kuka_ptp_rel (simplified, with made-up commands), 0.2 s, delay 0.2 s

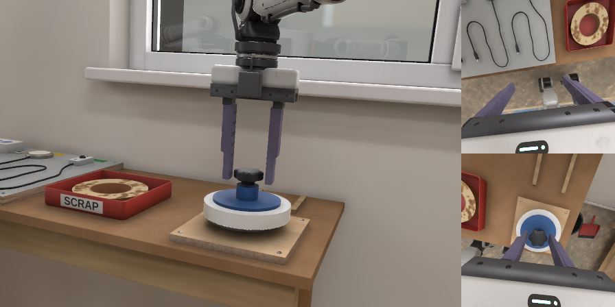R joints 93 59 -95 100 -88 87 -146, 466 -317 100, 0 0 -100, 11 -99 0, 57. L joints 93 51 -76 127 -79 101 -102, 341 185 181, 0 0 -100, 0 -100 0, 128. Torso joints 318. Base. Camera -161 -528 253, 92 36 -18, 37 -93 6

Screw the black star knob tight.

R: PTP_REL {A1 -0.08, A2 0.02, A3 0.04, A4 -0.01, A5 -0.02, A6 -0.02, A7 -0.85}
